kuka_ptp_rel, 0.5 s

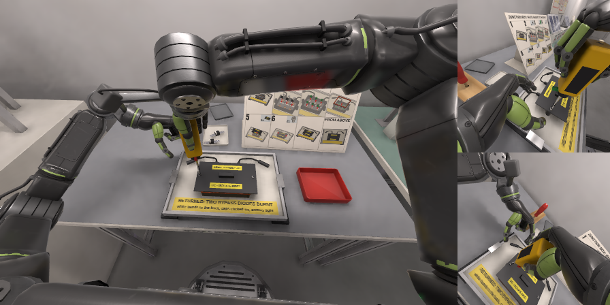R joints 115 4 -88 105 77 -81 84, 386 122 204, 1 1 -100, 94 35 1, 36, tips 17 20 124, 21 71 125, 4 71 125, -12 67 121, -28 67 109. L joints 43 48 -25 97 106 -83 7, 435 175 116, -46 -53 -71, -75 66 0, 66, tips 15 -6 124, 24 -87 125, 6 -88 125, -10 -40 66, -21 -39 60. Torso joints 393. Base. Head 4 48. Camera 99 7 480, 66 4 -75, 7 -100 0

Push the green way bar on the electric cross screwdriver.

R: PTP_REL {A1 0.03, A2 0.02, A3 0.05, A4 -0.16, A5 0.07, A6 0.00, A7 -0.18}
R: GRIP(20.9)
